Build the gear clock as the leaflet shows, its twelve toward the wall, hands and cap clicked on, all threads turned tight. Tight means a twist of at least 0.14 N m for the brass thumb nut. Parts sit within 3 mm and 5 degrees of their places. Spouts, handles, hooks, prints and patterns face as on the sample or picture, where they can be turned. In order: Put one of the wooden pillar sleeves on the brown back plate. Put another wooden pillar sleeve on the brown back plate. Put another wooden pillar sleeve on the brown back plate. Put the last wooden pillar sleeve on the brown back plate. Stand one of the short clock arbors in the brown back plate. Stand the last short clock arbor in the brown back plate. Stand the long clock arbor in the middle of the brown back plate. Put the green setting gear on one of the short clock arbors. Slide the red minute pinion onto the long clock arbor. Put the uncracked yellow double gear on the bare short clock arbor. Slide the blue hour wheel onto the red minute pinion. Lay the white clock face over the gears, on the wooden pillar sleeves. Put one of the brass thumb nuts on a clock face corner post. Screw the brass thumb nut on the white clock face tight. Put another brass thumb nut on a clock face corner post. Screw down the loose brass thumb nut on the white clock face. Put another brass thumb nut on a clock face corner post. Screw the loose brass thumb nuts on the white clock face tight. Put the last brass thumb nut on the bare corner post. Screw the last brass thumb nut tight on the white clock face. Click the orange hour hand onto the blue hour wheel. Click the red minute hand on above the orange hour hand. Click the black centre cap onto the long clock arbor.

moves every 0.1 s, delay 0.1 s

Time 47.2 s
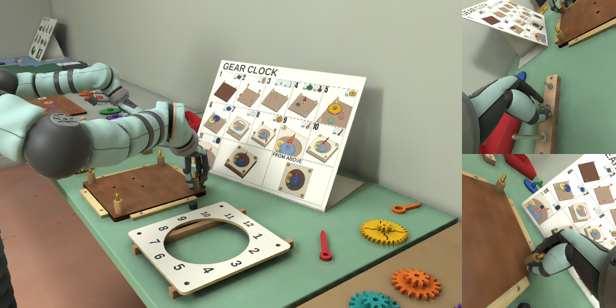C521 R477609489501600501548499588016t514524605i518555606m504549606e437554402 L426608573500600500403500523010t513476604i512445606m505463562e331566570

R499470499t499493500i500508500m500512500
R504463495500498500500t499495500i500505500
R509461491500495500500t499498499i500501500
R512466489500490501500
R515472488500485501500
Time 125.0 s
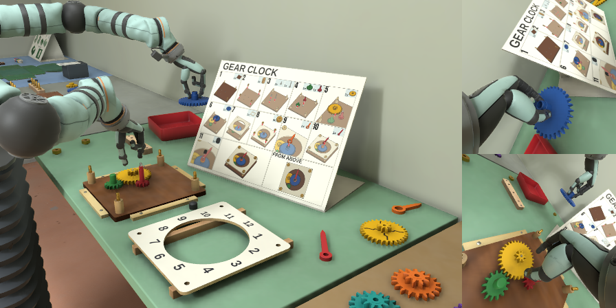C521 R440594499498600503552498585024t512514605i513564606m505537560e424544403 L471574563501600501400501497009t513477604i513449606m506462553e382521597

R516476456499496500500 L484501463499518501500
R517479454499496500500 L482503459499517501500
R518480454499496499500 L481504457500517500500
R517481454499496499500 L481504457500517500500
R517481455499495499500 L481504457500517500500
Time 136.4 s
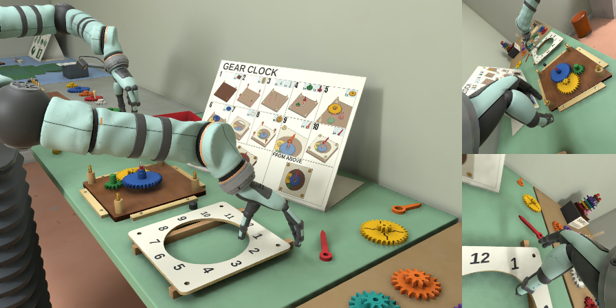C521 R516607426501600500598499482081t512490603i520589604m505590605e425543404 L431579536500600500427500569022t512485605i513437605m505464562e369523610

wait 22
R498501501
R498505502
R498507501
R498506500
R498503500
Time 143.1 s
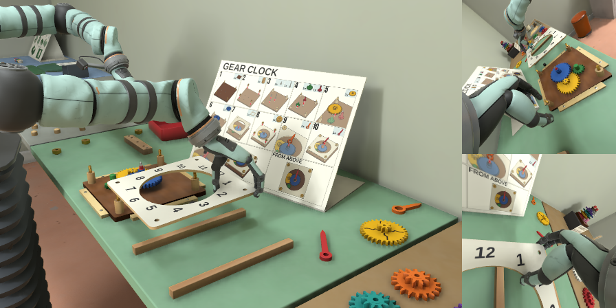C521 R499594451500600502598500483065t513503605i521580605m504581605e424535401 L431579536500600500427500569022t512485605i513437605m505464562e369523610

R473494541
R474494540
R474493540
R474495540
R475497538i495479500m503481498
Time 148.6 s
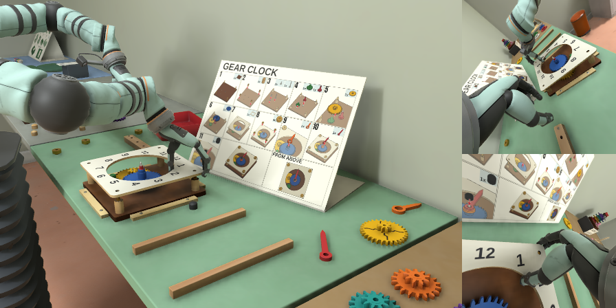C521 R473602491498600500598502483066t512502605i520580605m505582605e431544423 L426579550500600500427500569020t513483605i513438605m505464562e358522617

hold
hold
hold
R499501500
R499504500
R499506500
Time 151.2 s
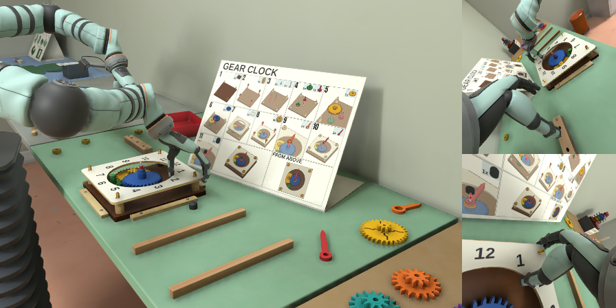C521 R472605491499600500599501483068t512501604i520581605m504582605e431546423 L425584560500600499428501570069t513500605i520418605m505418605e351524620

Rt500499500i500502500m501502500 L495520545501502500500t500489500i500511500m500512500
R499496499t500499500i499502500m501502500 L495520545500502500500i500511500m500512500
R500485497t500497500i499504500m501504500 L495521545500502500500t500494500i500506500m500505500
R502474494t500491499i499505499m501506500 L496521545501502500500i500505500m500505500
R504474490500495500500t501493500i500505499 L496521544501502500500t500496500i500501500m500501500
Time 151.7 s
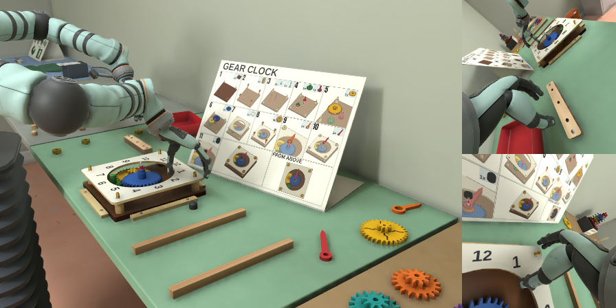C521 R473601490498600500598501483076t512497604i520586605m505587605e431545423 L422595583500600499431500572044t513488605i520432605m505432605e342529623

R505480488500489500500i500501500m500502500 L495520542501503500500t501493500i500502500m500503500
R504486489500486500500i500499501m500498500 L496519537t501500500i500501500m500501500e496510500
R504490491500484500500t500501500i500497501m500497500 L497517531501501499500t500496500i500504500m500503500
R504491491500483500500m500497500 L498514522t500503500i500501500m500501500
R503491491500482500500m500498500 L498512513
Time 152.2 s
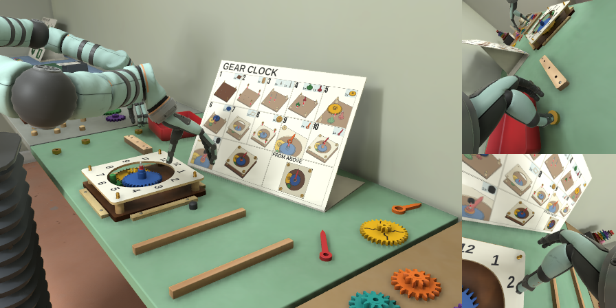C521 R476593485499600499600501507081t513492604i520586605m505588605e430539414 L420606604500600500433500575036t513484605i520436605m505435605e338536624

R503491491501482500500e494491484 L498507505
R504491490501483500500
R504491490500483500500 L500498499500500500500
R504491489500483500500
R504490489500483500500
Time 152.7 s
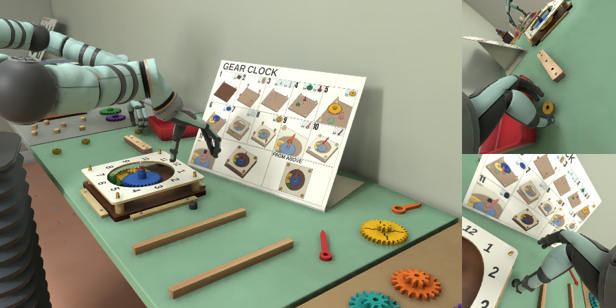C521 R479588480499600499591501542081t513492604i520586605m505587605e426534403 L419609606500600500433500575039t513487605i520435605m505435605e338538623

R505490489500482500500 L499498499
R505491489500482500500
R504491490501483500500
R503491490501483500500
R503492491500482500500
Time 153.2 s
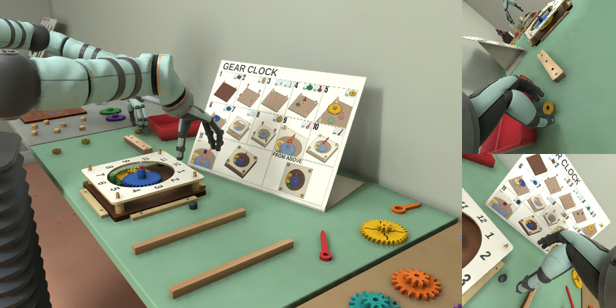C521 R482583474499600500571501570081t513492604i520586605m505587605e423530398 L419609606500600500433500575039t513487605i520435605m505435605e338538623

R503493492500482499500
R503493493500483499500
R503494493500483500500
R502494493500483500500
R503494492500483500500
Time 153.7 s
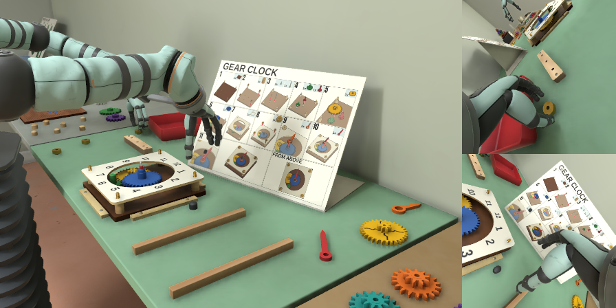C521 R484580471500600500544500590081t513492604i520586605m505587605e423532398 L419609606500600500433500575039t513487605i520435605m505435605e338538623

R504493491500485500500
R505494489500492499500
R505497488
R502498491
hold
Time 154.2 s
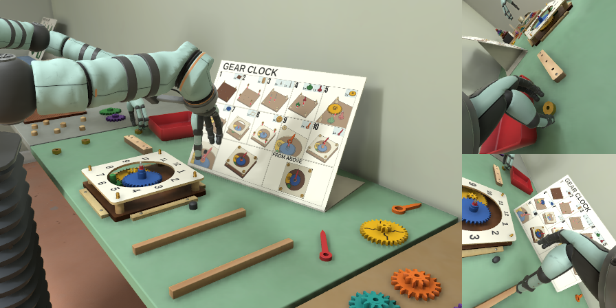C521 R487579466500600500531500595081t513492604i520586605m505586605e424533399 L419609606500600500433500575039t513487605i520435605m505435605e338538623

hold
hold
L499503500t500495500i500505500m500505500
L499507500
L499508500t500495500i500505500m500505500
L499507499t500496500i500505500m500505500
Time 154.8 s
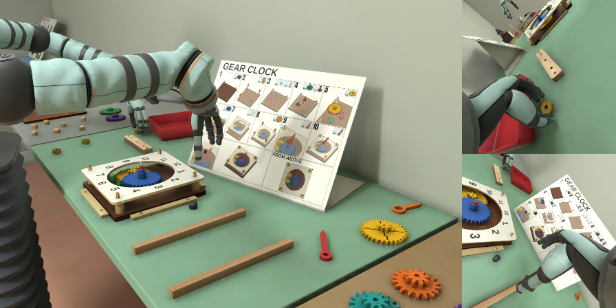C521 R487579465500600500532500595081t513492604i520586605m505586605e423532398 L419612606500600500433500575031t513483605i520439605m505439605e339540623

L499503499t500496500i500505500m500505500
L499500500t500496500i500505500m500505500
Lt500495500i500505500m500505500
Lt499500500i500505500m500503500
Lt500496499i500501499m500501499
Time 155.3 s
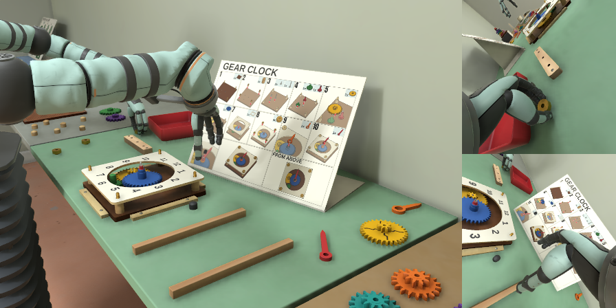C521 R487579465500600500532500595081t513492604i520586605m505586605e423532398 L419613606500600500433500575022t513479605i520445606m505445606e339541623

Lt501491498i499502499m500502499
Lt501489498m500502499
Li499504499m500504499
hold
Li500505499m500505498
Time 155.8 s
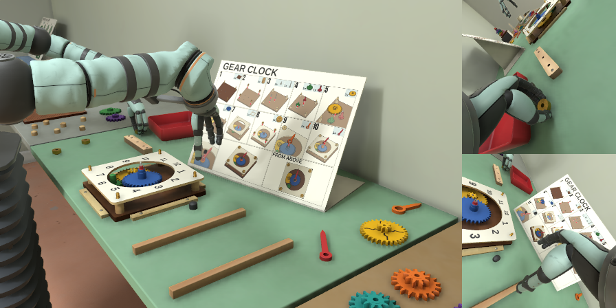C521 R487579465500600500532500595081t513492604i520586605m505586605e424532398 L419614606500600500433500575020t513478605i520445605m505445605e339541623

hold
hold
L501488491
L504477481
L507472470500496500500
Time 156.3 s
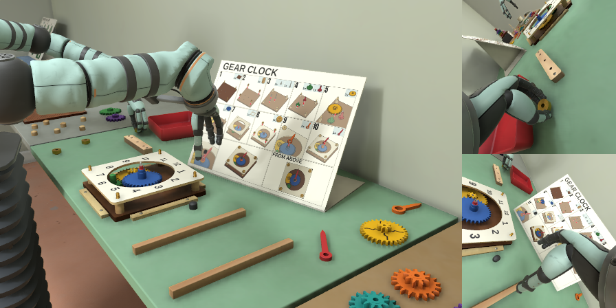C521 R487579466500600500532500595081t513492604i520586605m505586605e423532398 L421609602500600500433500575020t513478605i521446605m506446605e339538623

L508470461500491500500
L509470457500490500500
L510471456500491500500e518479496
L510472456499492500500
L510473457499492500500
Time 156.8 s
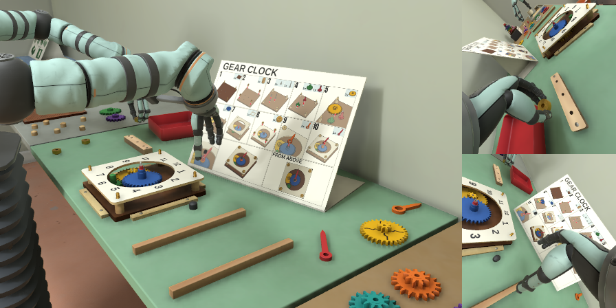C521 R487579465500600500532500595081t513492604i520586605m505586605e423532398 L427594580500600501422500562020t513478605i521446605m506446605e346527622

L509476461499491500500
L507480467499492500500
R499498500 L504489474
L503496482
L501499491
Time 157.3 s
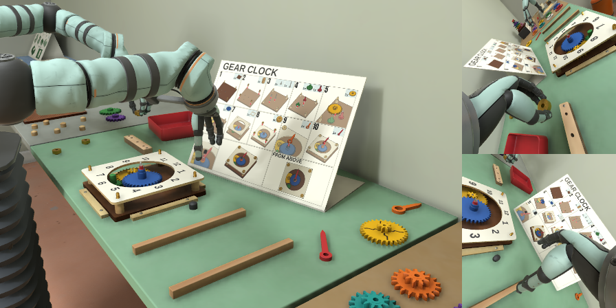C521 R487579465500600500532500595081t513492604i520586605m505586605e424532398 L432586563500600500416500554020t513478605i521446605m506446605e355523619

hold
hold
hold
L499499500500499500500t502491498
hold
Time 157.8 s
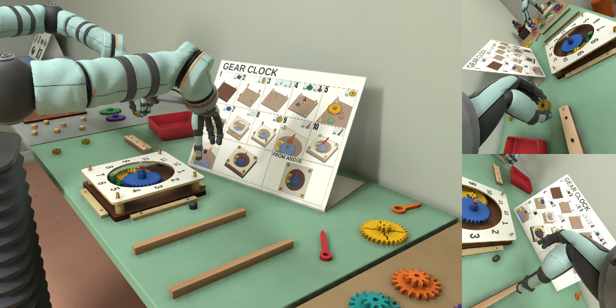C521 R487579465500600500532500595081t513492604i520586605m505586605e424532398 L432586562500600500416500554020t513478605i521446605m506446605e355523618

L499498500 B500500501
R498499499 B500499502
R497498497500501500500 B500498504
R496498495 B500497506
R496499494500501500500 B500496507
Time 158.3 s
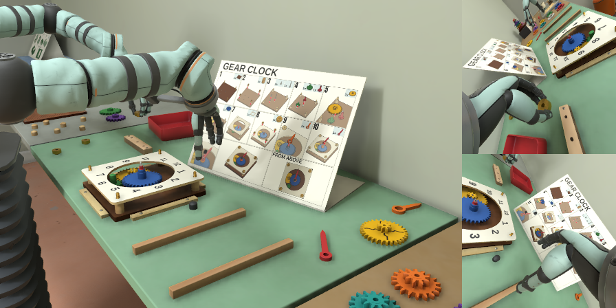C521 R487579465500600500532500595081t513492604i520586605m505586605e424532397 L431586563500600500415500553020t514478605i521446605m506446605e354523618

R495499494500502500500 B500495509
R495498493500502500500 B500495511
R495498492500502500500 B500494512
R494498492500503500500 B500494513
R493498490500503500500 B500493515
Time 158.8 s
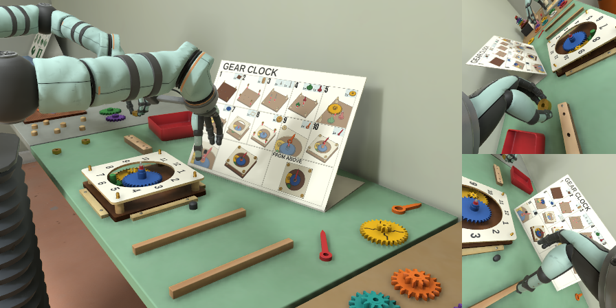C521 R487579465500600500532500595081t513492604i520586605m505586605e426531395 L429586564500600500413500549020t514478605i521446605m506446605e350523616

R493499490500503500500 B500492516
R493499489500504500500 B501491517
R492499487500504500500 B501491518
R492498487500504500500 Lm500503499 B500491519
R491498487500504500500 B500490520
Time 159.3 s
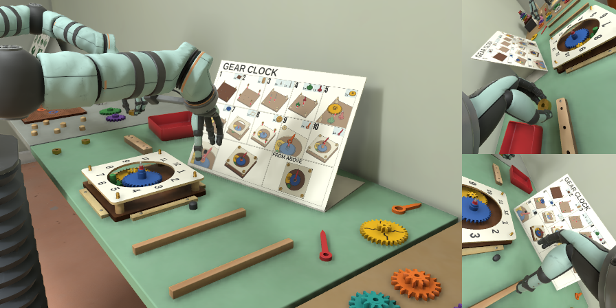C521 R487579465500600500532500595081t513492604i520586605m505586605e430528390 L426586567500600500410500543020t514478605i521446605m506446605e343523613

R490498487500504500500e492490490 B500489521
R490499486500504501500 B500489522
R491498485500504501500 B500489523
R491499485500505500500 B501489523
R490499486500505500500 B501489523
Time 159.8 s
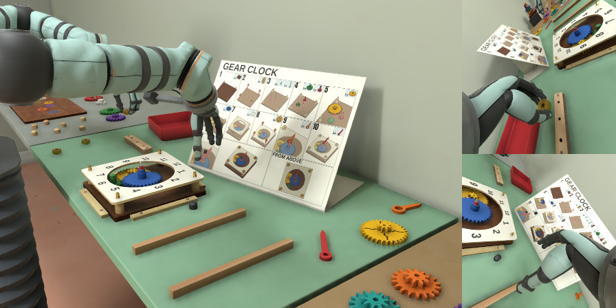C521 R487579465500600500532500595081t513492604i520586605m505586605e436522387 L421586569500600500406500535020t514478605i521446605m506446605e335523608

R490498486500505500500 B500489524
R490498485500505500500 B500488524
R489498484500504500500 B500488524
R490498484500504500500 B500488524
R491498485500505500500 L499499500 B501489523
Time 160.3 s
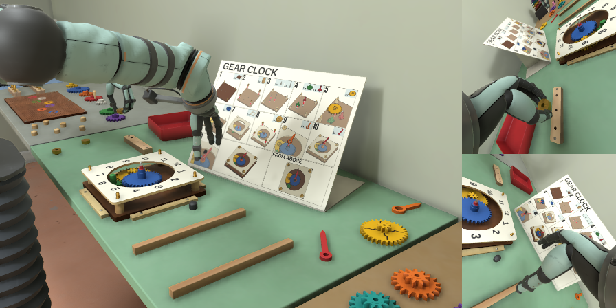C521 R486579465500600500532500595081t513492604i520586605m505586605e441516384 L415586572500600500403500526020t514478605i521446605m506446605e326523602

R491499485500505500500 B501489523
R491499486500504501500 B500489523
R490498486499504500500 B500489522
R490498486499505500500 B500489521
R491498486500504500500 B500490521
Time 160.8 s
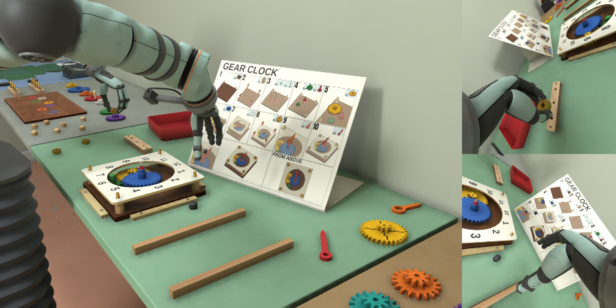C521 R487579465500600500532500595081t513492604i520586605m505586605e447508383 L410586573500600500402500518020t514478605i521446605m506446605e318523596

R492499487500504500500 B500491520
R492498489500504500500 B501491519
R492498490500503500500 B501491518
R493499489500503500500 B500492516
R493499489500503500500 B500492515
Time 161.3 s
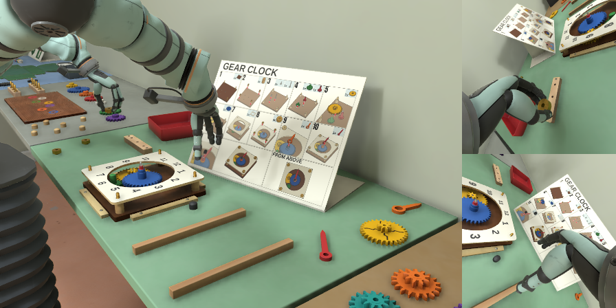C521 R487579465500600500532500595081t513492604i520586605m505586605e451501385 L406586575500600500401500510020t514478605i521446605m506446605e313523591

R493498490500503500500 B500493514
R494498492 B500494513
R495498493500502500500 B500494511
R495498494500502500500 B500495510
R496499495500502500500 B500496508
